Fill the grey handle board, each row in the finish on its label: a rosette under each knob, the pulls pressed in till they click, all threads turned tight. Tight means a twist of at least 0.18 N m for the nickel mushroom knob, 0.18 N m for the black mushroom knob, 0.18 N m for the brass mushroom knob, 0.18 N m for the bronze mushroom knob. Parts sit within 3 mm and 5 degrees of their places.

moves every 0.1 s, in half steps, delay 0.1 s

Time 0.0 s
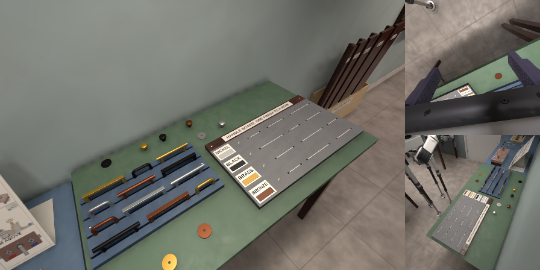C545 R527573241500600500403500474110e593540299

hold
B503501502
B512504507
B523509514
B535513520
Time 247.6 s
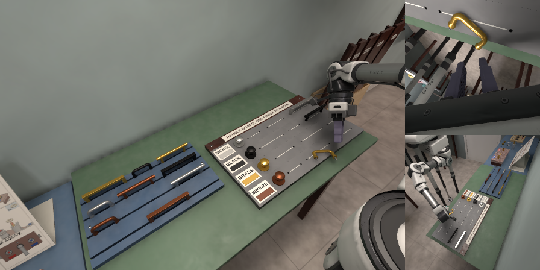C545 R607632363496577436569548554022e617552317

R501514498495546454500e498512508
R500514500495546454500e493506510
R500514500495546454500e497514510
R500514500496546457500e498514508
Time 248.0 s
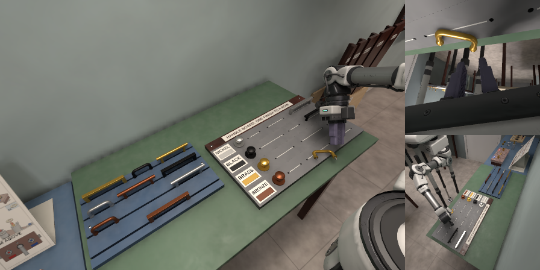C545 R607635362499574433595522523022e616554319

R501514498496538464500
R500510500498526474500
R500506500499514486500
hold
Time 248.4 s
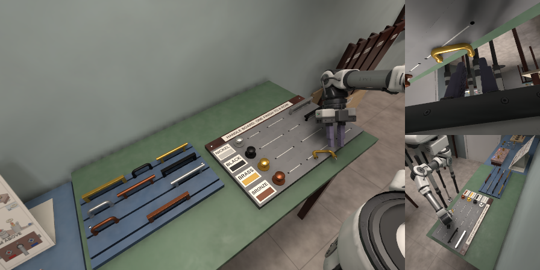C545 R607638362500573432600499498022e615555321

hold
hold
R500508496
R500518491
R500524487
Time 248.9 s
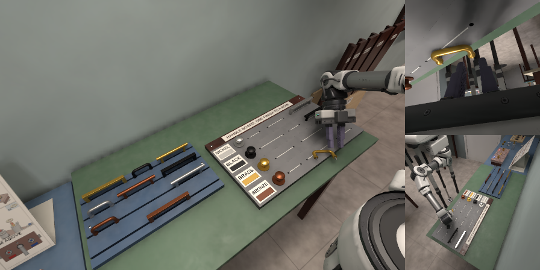C545 R607639362500573432600498498022e615556321

R499526486
R499522486
R499516488
R499508493
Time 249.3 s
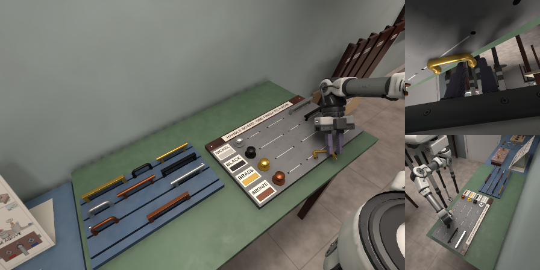C545 R607644359500573432600498498022e616557320

R499504497
hold
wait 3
R500502500
R500504500
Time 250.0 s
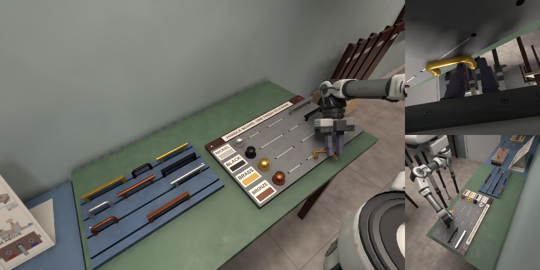C545 R607645358500573432600498498022e617558320

R500504500
R500504500
hold
R500500500
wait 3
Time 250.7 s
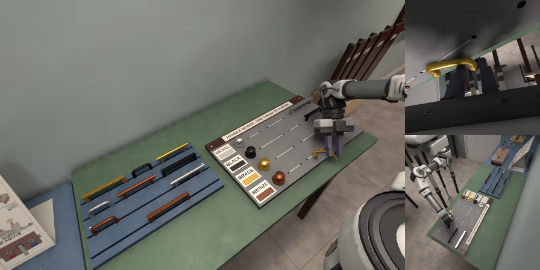C545 R607645358500573432600498498022e617558320

hold
hold
hold
R500500500500500500478
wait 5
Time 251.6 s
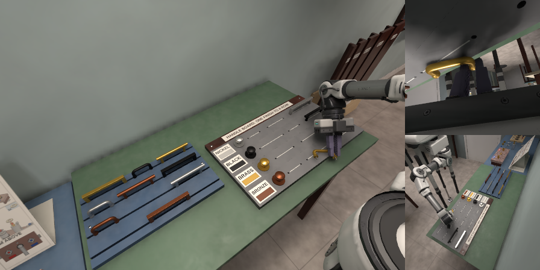C545 R607645358500573432600498498011e617558320

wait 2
R502492501
R501484503
R498482508
R498484512
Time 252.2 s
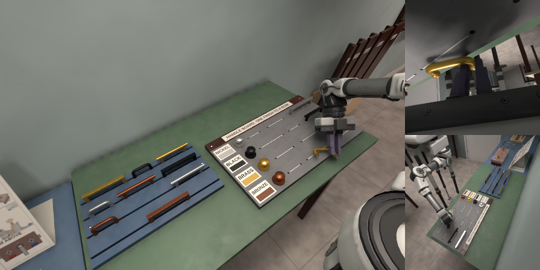C545 R607643359500573432600498498011e616557320

R499488515
R500492513
R499496506
R499498502
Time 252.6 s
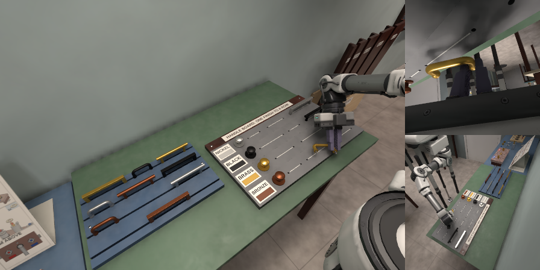C545 R607641361500573432600498498011e615557321

hold
hold
R504498509506498501500
R509498518512496502500
R513496527520494506500e517500482
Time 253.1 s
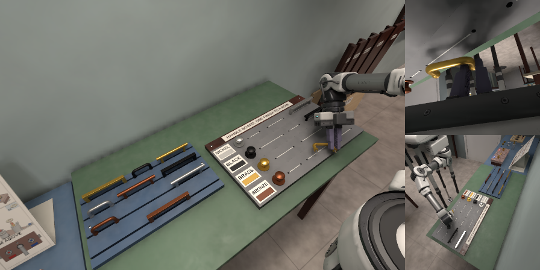C545 R608641363500575434600499499011e615556321

R517496536528492508500e527504471
R520494540532492508500e526496468
R518494543535492507500
R518494543535490507500
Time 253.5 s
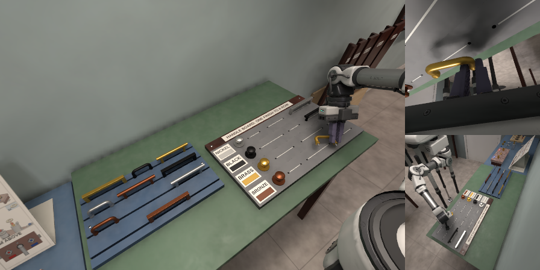C545 R611640370500587450600503505011e619556316

R518494543534490509500
R519494542534490509500
R519496537534490509500
R519498537534490509500
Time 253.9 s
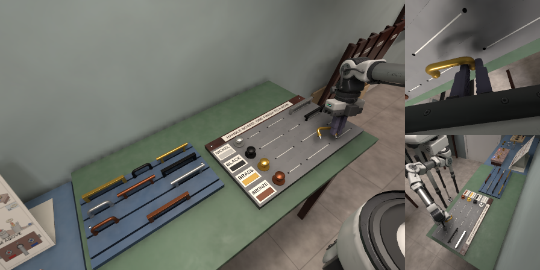C545 R615639380498596474599506514011e623554310

R519498537534492509500
R519496537534492509500
R519496537534490509500
R521498538535490507500
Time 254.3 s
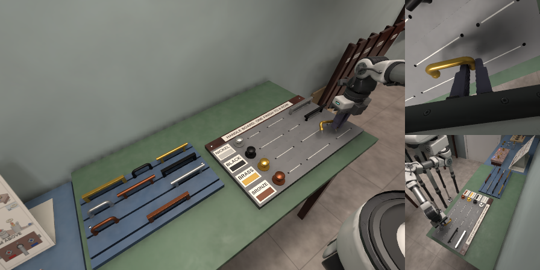C545 R620638388493600498597508523011e628555302

R520498535535490507500
R520498531532490508500
R519498528532492508500
R518498530532492508500
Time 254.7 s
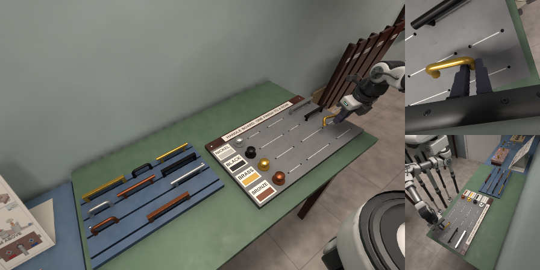C545 R624638395487597522594506532011e633560295

R521498529534490509500
R521500529534490509500
R521500529534492509500
R520500526534490509500
